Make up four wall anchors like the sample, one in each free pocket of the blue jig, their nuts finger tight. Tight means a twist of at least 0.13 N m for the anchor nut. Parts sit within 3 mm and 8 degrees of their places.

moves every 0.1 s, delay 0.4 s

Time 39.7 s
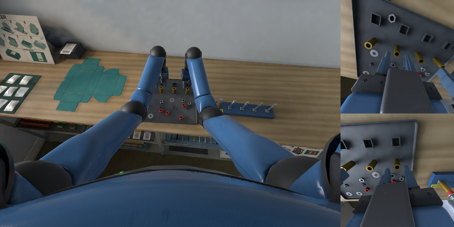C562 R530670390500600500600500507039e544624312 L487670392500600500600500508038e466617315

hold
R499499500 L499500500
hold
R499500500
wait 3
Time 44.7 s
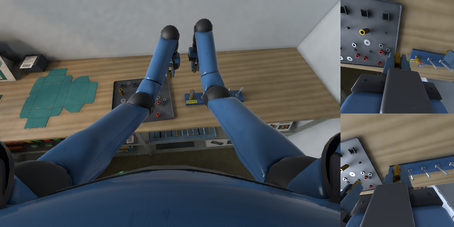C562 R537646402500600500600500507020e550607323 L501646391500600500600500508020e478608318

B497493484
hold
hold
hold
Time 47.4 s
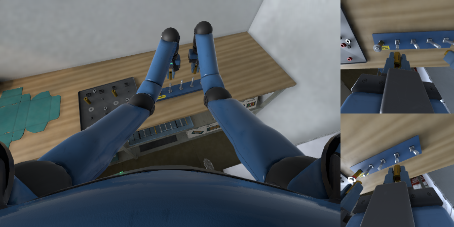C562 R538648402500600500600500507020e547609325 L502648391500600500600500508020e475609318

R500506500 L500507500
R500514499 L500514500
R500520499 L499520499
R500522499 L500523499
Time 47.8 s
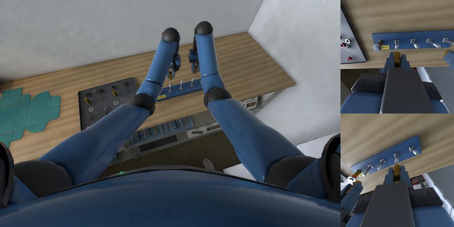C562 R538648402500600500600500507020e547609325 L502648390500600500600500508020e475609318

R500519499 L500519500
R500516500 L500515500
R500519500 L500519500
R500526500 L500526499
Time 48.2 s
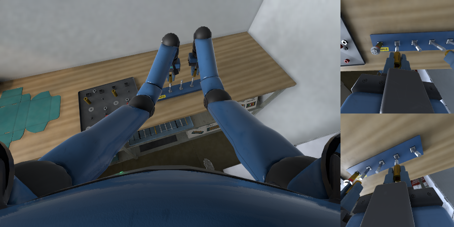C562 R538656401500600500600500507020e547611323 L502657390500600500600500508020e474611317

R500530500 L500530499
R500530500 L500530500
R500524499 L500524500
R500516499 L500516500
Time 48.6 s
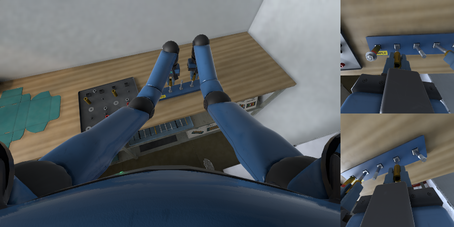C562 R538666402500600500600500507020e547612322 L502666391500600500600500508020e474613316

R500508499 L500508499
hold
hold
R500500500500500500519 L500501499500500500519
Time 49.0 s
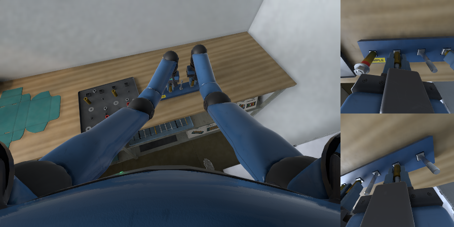C562 R538677401500600500600500507020e547612322 L502677390500600500600500508020e474613316

hold
hold
hold
hold
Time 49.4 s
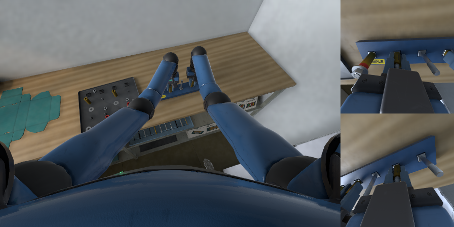C562 R538677402500600500600500507020e547612322 L502677391500600501600500508020e474613316

hold
R500496499 L500495500
R500490499 L500489500
R500480500 L500479500
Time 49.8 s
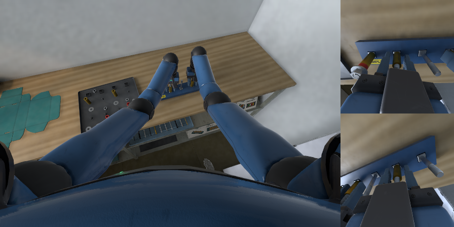C562 R538678402500600500600500507039e547612322 L502678390500600501600500508039e474613315

R500467500 L500466500
R498460497 L496459500
R494460493499501500500 L489460500499501500500
R487470486499502500500 L478470500499503500500
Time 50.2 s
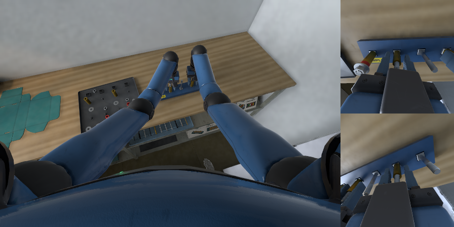C562 R538673402500600500600500507039e547613322 L502673390500600501600500508039e474613315

R479484478500504500500 L466486501500504500500
R477496476500504500500 L465497501500503500500
R483500482 L474500500500502500500
R491500490499501500500 L486500500
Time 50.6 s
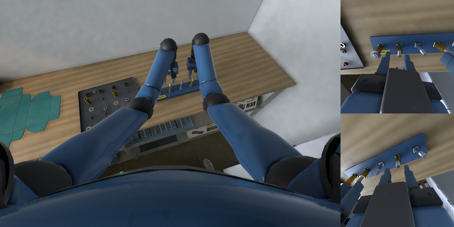C562 R535657399500600500600500506039e545614321 L497657391500600501600500505039e471613316

R497500496499501500500 L496500500499501501500
hold
L501500500
hold
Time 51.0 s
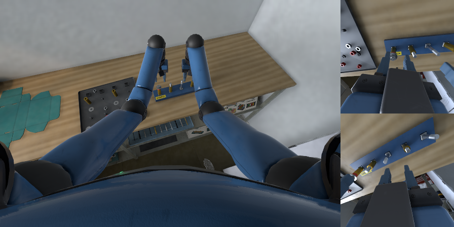C562 R529656391500600500600500502039e543620316 L486656391501600501600499502039e466616316

B501502503
R500500499 B503508514
B506517529
B509525543
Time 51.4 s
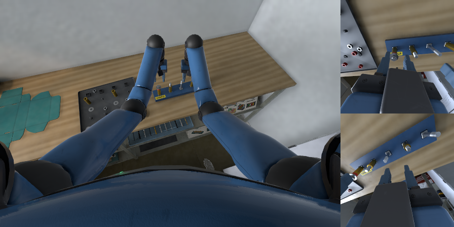C562 R528656391500600500600500502039e542620315 L486656391500600500600500501039e466616316

B511532554
B512537563
B513540568
B513541570
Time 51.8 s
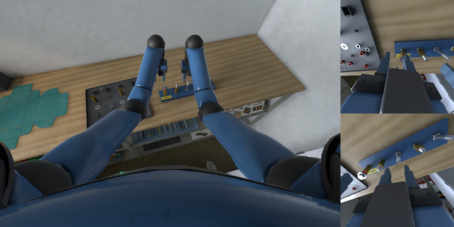C562 R527656391499600500600501502039e540620316 L485656391499600500600501501039e464616317

B512540568
B511536563
B510531554
B508524542
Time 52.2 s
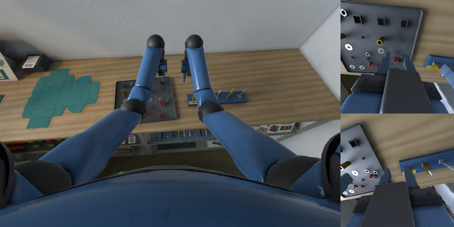C562 R528656390500600500600500502039e547620313 L486656391500600500600500502039e471616315

B506516528
B503507513
R504499499
hold
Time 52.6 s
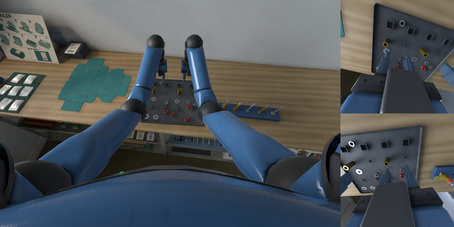C562 R529656390500600500600500502039e544620315 L486656391500600500600500501039e467616316

hold
hold
hold
R499506498 L499506500
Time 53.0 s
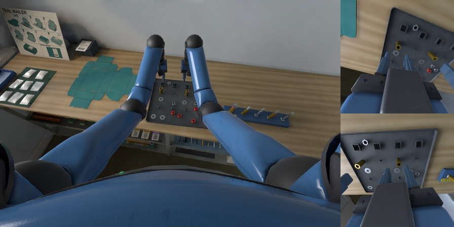C562 R528656391500600500600500502039e542620316 L486656391500600500600500501039e465616316

R501513495 L501513499
R502522492 L502522499
R501529490 L502528500
R500526491 L500525500
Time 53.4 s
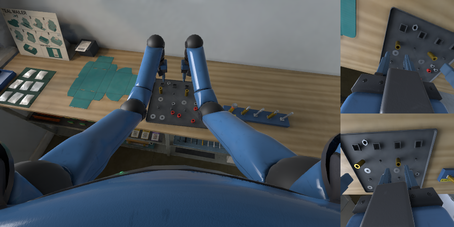C562 R528656391500600500600500502039e543620315 L486656391500600500600500501039e466616316

R500516494 L499516500
R500507497 L499508499
hold
L501499500
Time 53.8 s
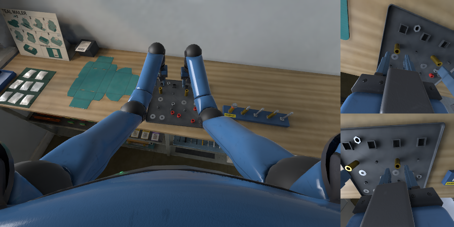C562 R528668387500600500600500502039e543625310 L486668391500600500600500501039e465618315

hold
hold
hold
R500506500 L500506500
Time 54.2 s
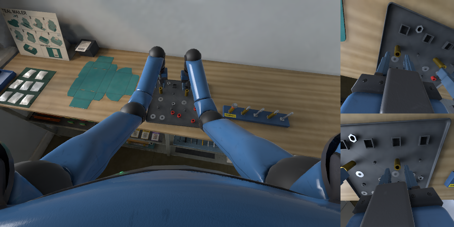C562 R528670386500600500600500502039e543626309 L486670391500600500600500501039e466618314

R500514500 L500514500
R500521499 L500521500
R500525499 L500524500
R500522500 L500521500
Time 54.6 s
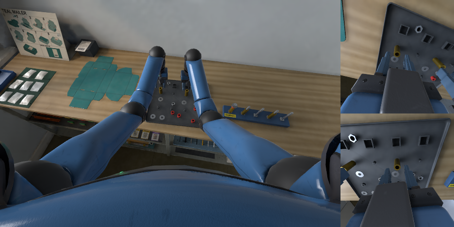C562 R528671386500600500600500502039e543626309 L486671391500600500600500501039e466618314

R500516500 L500516500
R500508500 L500508500
R500503499
hold
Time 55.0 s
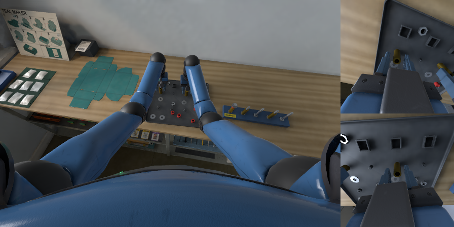C562 R528680386500600500600500502039e544627308 L486681391500600500600500501039e466618314

R500499499500500500461 L500500499500500500461
R500499500
hold
hold
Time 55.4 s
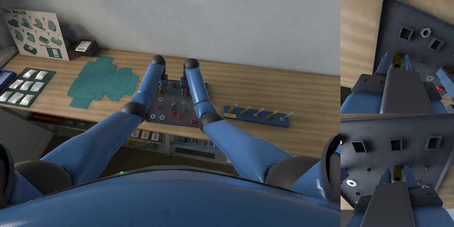C562 R528683386500600500600500502039e544628308 L486683391500600500600500501039e466618314

hold
hold
hold
hold
R500494500 L500494500
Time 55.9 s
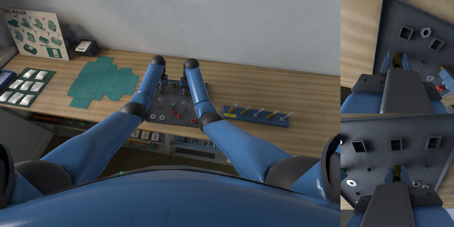C562 R528683386500600500600500502020e544628308 L486683391500600500600500501020e466618314

R500487500 L501486500
R501475501 L503475499
R504465504 L506466498
R510461511 L515462498
R516461518 L523462497
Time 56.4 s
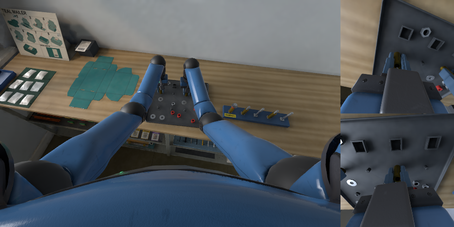C562 R528681386500600500600500502020e544627308 L486681391500600500600500501020e466618314

R519463521 L528462496
R519464522 L529464496
R518466521 L527466497
R516470518 L524470497
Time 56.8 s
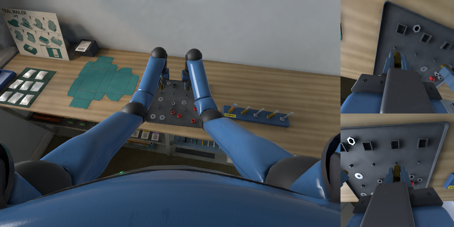C562 R532666390500600500600500502020e545622314 L491666391500600500600500501020e469616315

R512478512 L517478497
R507486507 L510487498
R503494504 L505494499
hold
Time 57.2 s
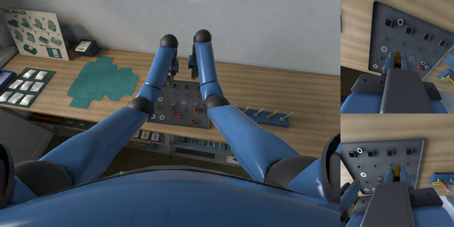C562 R540651399500600500600500502020e548611323 L503651389500600500600500502020e476610317

hold
hold
R500499499 B500498497
B499492487
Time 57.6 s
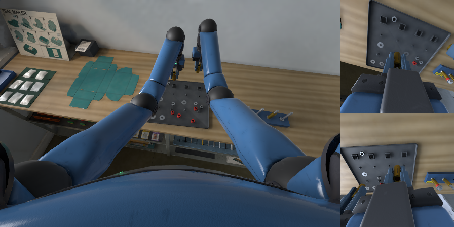C562 R543646402500600500600500502020e549608325 L507646389500600500600500502020e477608318

B497484473
B495476459
B494470447
B493465439
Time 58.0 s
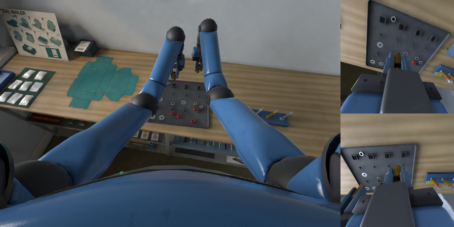C562 R543646402501600500600499502020e550608325 L508646388500600500600500502020e479608317

B492462432
B492460429
B492460429
B492462432
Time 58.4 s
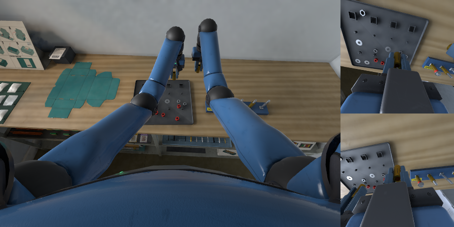C562 R543646402500600500600500502020e545608326 L507646388500600500600500501020e473608317

B492465437
B494470445
B496476456
B497483469
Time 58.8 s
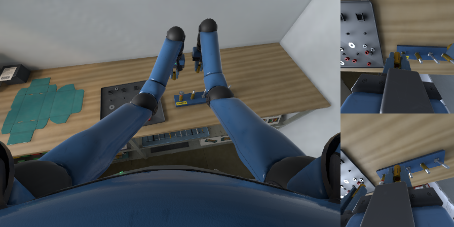C562 R542646402500600500600500502020e548608325 L507646388500600500600500501020e477608317

B498491484
hold
hold
R497499500
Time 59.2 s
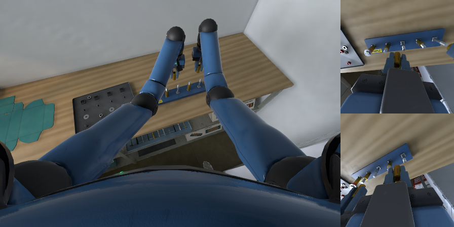C562 R542646402499600500600501502020e545608326 L507646389499600500600501501020e474608318

hold
hold
hold
hold
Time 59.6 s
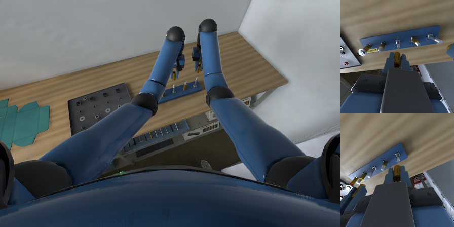C562 R543646402500600500600500502020e550608325 L508646389500600500600500502020e478608318

hold
hold
R501501499 L501501499
R503503498 L502503499
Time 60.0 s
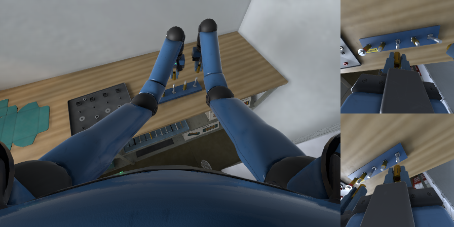C562 R542646402500600500600500502020e548608325 L507646389500600500600500501020e477608318

R503504498 L503504499
R502504499 L502504499
R501502499
hold
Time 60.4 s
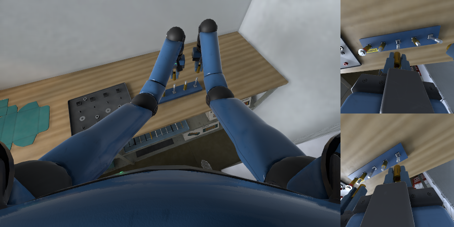C562 R543647402500600500600500502020e549608325 L508647388500600500600500501020e478609317

hold
hold
hold
hold
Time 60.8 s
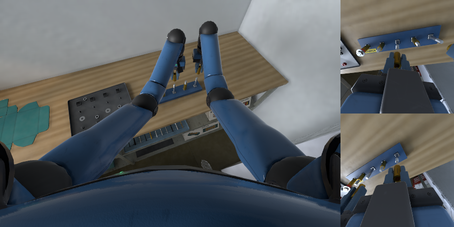C562 R544648401500600500600500502020e549609324 L508648388500600500600500501020e478609317

hold
R500506500 L501506500
R500514500 L501514500
R501520500 L500521499
R501522500 L500523499
R500519499 L500520500
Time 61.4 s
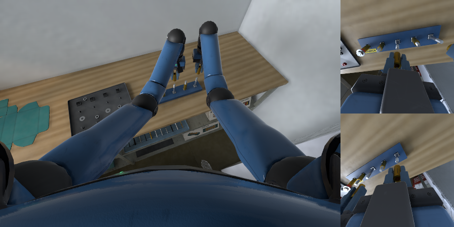C562 R544649402500600500600500502020e549609324 L508649388500600500600500502020e478609317

R499515499 L500515500
R500519500 L500520499
R500527501 L500533498
R500532502 L500539500
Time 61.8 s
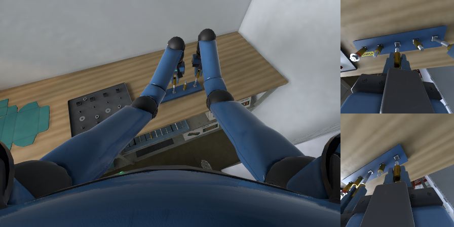C562 R544658401500600500600500502020e550611323 L508658388500600500600500502020e477611316

R500531501 L500531502
R500524499 L500524501
R500516499 L500516500
R500508499 L500508499
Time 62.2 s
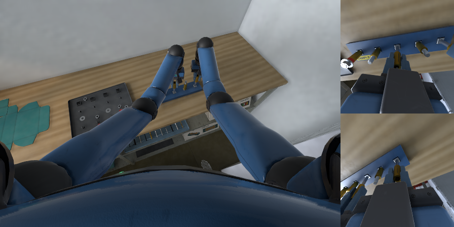C562 R544669402500600500600500502020e550612322 L509669388500600499600500501020e477612315

hold
hold
hold
R500500499500500500512 L500499500500500500512
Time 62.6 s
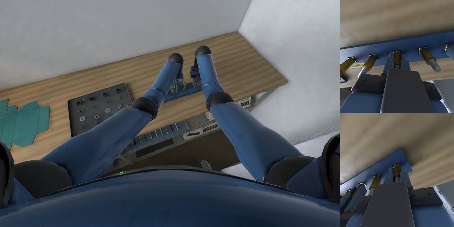C562 R544677402500600500600500502020e550612322 L509678388500600500600500501020e477612315

hold
hold
R500500500
hold
hold
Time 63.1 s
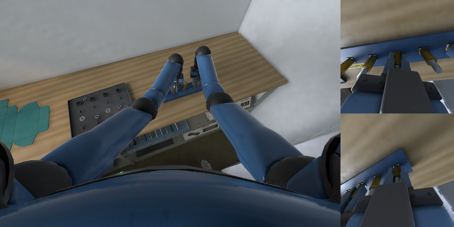C562 R544677402500600500600500502025e550613322 L509678388500600500600500501020e477612315

R500496500 L500497500
R500489500 L500493500
R500478499 L500484499
R500464500 L499473499
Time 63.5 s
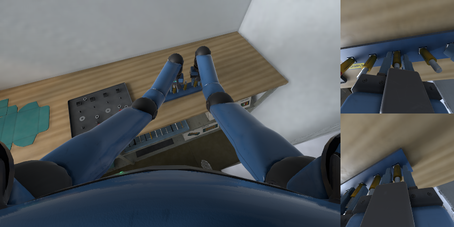C562 R544678402500600500600500502032e550613322 L509677388500600500600500501032e477612315

R497458497500498500500 L499465499
R492459493500494500500 L498461500
R485472488499489500500 L489467500500501500500
R478487485499485500500 L475479499500503500500
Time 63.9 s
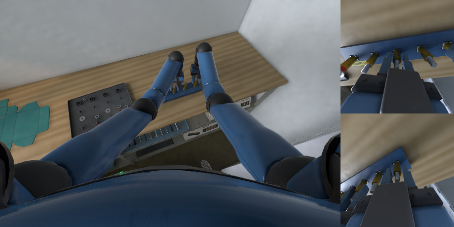C562 R544668402500600500600500502032e550613322 L508670388500600500600500501032e477613315

R471498482500482500500 L464490499499504500500
R464501481500482500500 L458496499499504500500
R460500482500483500500 L458499499500505500500
R458499483500483500500 L462500499500506500500
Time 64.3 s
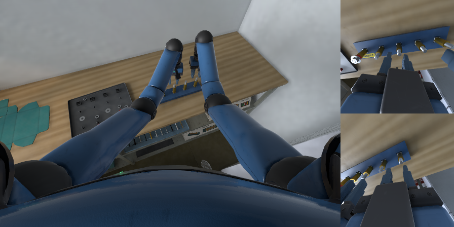C562 R537655397500600500599500517032e546615320 L503657388500600501600500499032e474614315

R464500485499486500500 L470500499500505501500
R476500491499491500500 L480500500500504501500
R487500495500496500500 L490500500
L497499500500501500500
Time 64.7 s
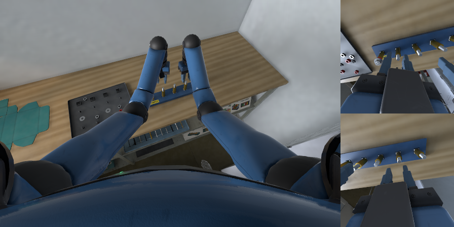C562 R521656389500600501590500543032e539620315 L486656388501600500600499492032e465619314

hold
hold
hold
B499502504
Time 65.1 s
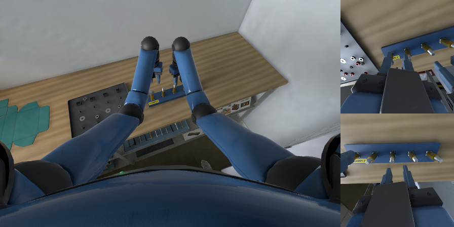C562 R514656386500600500586500550032e535620313 L480656388500600500599500488032e463620313

B497508515
B493516530
B489524545
B486530557
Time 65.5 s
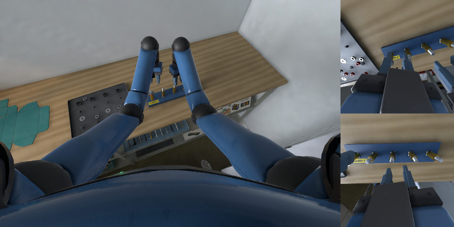C562 R513656386500600500587500550032e535620313 L479656388500600500599500487032e462620313

B485534565
B484535568
B484533566
B485530561
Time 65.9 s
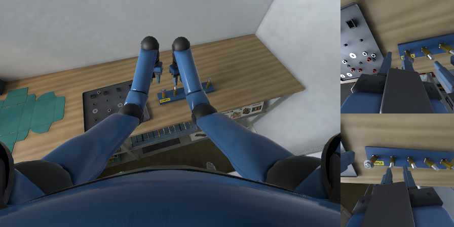C562 R513656386500600500587500550032e535620313 L479656388500600500599500488032e462620313

B488525551
B491519538
B495512523
hold
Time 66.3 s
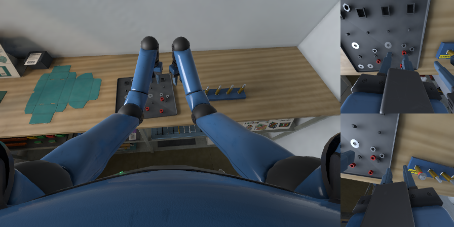C562 R514656386500600500587500550032e536620313 L480656388500600500599500488032e463620313

hold
hold
hold
hold
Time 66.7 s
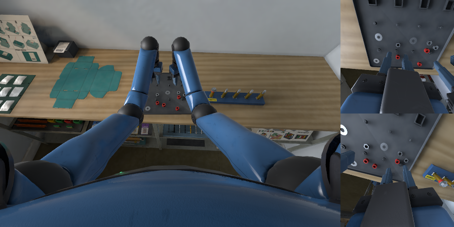C562 R514655387501600500587499550032e537620314 L480656388501600500599499488032e464620314

L497499499500500500500
L499500500
L501500500
hold
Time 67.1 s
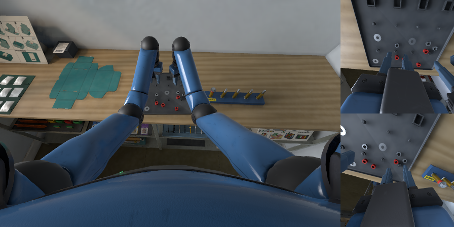C562 R514656386500600500587500550032e535620313 L480656388500600500599500487032e462620313

hold
R499503495 L500503496
R499508488 L500508492
R499516479 L500516486
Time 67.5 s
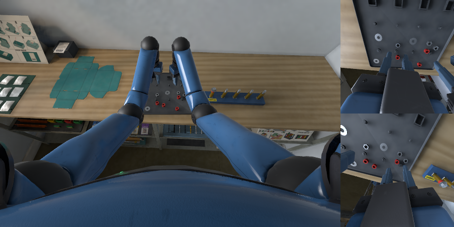C562 R514656386500600500587500550032e535620313 L480656388500600500599500487032e462620313

R499524471 L501523481
R499529465 L502529476
R499530463 L502531473
R498529464 L502529475
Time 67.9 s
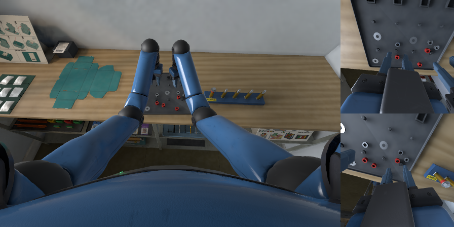C562 R514658383500600500587500550032e536623311 L480658386500600500599500488032e463622312

R498526468 L501526479
R499519477 L501519484
R500511486 L501511490
R500505494 L501504496
